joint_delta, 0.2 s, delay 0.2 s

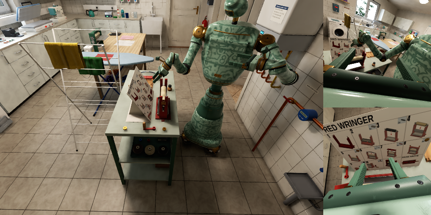R joints 31 6 3 104 19 -128 -95, 525 -398 259, 39 -53 -75, -83 -55 -4, 60. L joints 58 41 -36 96 -67 86 -77, 438 103 494, -21 -98 -7, -97 20 9, 110. Torso joints 441. Base. Camera 1402 141 834, -68 -36 -64, -49 87 2

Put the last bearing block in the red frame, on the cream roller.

R370601607613596559416500 B500500500
